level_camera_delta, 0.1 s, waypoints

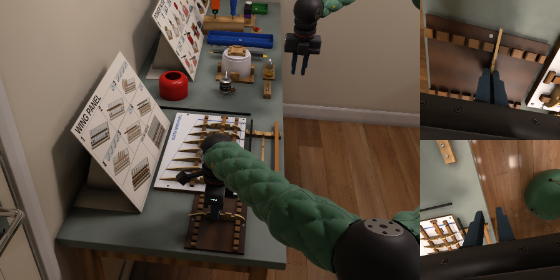R 308 711 1304, 0 100 -1, 99 0 -12, 21. L 30 863 802, 0 100 0, 12 0 99, 3. Camera 878, 1 61 79, 100 -2 0

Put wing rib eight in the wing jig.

R500500500501500500500 L501456519500500500497
